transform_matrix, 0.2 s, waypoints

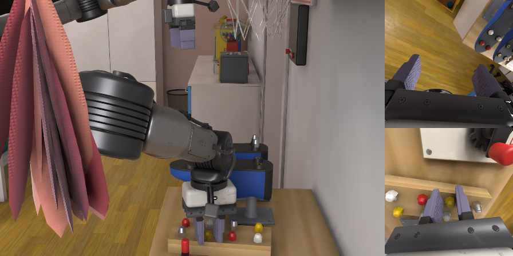R 530 -188 45, 0 0 -100, -100 -5 0, 25. L 545 297 362, 5 -4 -100, 13 -99 4, 94. Camera 375 -1044 500, 14 95 -27, 99 -15 -1
right matrix: 0.047 -0.999 -0.001 0.530 -0.999 -0.047 0.000 -0.188 0.000 0.001 -1.000 0.045; gripper: 0.025
left matrix: 0.991 0.128 0.046 0.545 0.130 -0.991 -0.035 0.297 0.041 0.041 -0.998 0.362; gripper: 0.094

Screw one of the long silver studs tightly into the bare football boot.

right matrix: 0.039 -0.999 -0.001 0.531 -0.999 -0.039 0.000 -0.187 0.000 0.001 -1.000 0.056
left matrix: 0.991 0.128 0.046 0.545 0.129 -0.991 -0.035 0.297 0.041 0.041 -0.998 0.362
